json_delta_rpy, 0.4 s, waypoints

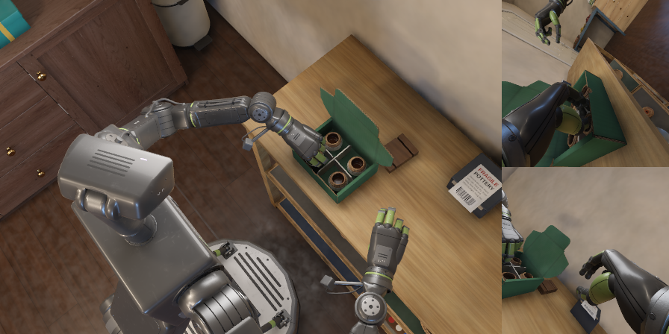R 458 -250 200, 64 39 -66, 52 41 75, 22, tips 15 29 124, 23 66 125, 6 65 125, -10 40 66, -21 39 60. L 480 25 45, 34 -26 -90, -1 96 -28, 8, tips 14 -35 124, 24 -59 126, 6 -57 125, -10 -43 56, -22 -41 51. Base. Camera 129 -442 1450, 13 37 -92, 78 -61 -14

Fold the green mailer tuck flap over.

{"right": {"position": {"x": 21.4, "y": 25.7, "z": 14.8}, "rotation": {"roll": 5.4, "pitch": 5.5, "yaw": -1.1}, "thumb": {"thumb_x": 0.2, "thumb_y": -0.1, "thumb_z": 0.0}, "index": {"index_x": 0.0, "index_y": 0.1, "index_z": 0.0}, "middle": {"middle_x": 0.0, "middle_y": 0.1, "middle_z": 0.0}, "ring": {"ring_x": 0.0, "ring_y": 0.1, "ring_z": -0.1}, "little": {"little_x": 0.3, "little_y": -0.1, "little_z": 0.1}}, "left": {"position": {"x": -0.1, "y": 0.3, "z": 43.5}, "rotation": {"roll": -1.0, "pitch": 1.0, "yaw": 1.5}, "grip": 0.19, "thumb": {"thumb_x": 0.0, "thumb_y": 4.5, "thumb_z": -0.1}, "index": {"index_x": 0.0, "index_y": -5.0, "index_z": -1.0}, "middle": {"middle_x": 0.0, "middle_y": -6.0, "middle_z": 0.2}, "ring": {"ring_x": -0.9, "ring_y": 1.5, "ring_z": 7.9}, "little": {"little_x": 1.0, "little_y": 2.0, "little_z": 5.0}}, "base": {"forward": 0.1, "left": 0.0, "turn_left": 0.0}}
